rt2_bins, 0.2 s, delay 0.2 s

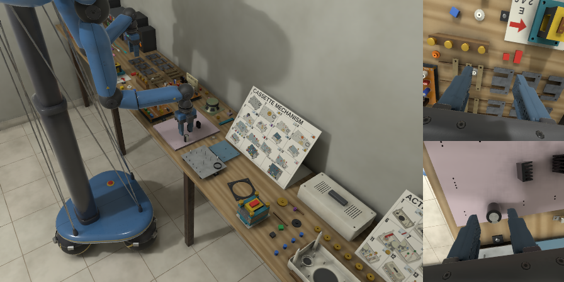R 390 -306 64, 0 1 -100, 100 1 0, 41. L 446 369 181, 0 0 -100, 0 100 0, 60. Base. Camera -253 -1360 1068, 46 60 -65, 82 -58 4

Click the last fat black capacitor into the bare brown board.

0 128 128 128 128 128 128 143 128 128 128 128 128 128 93 128 128 128
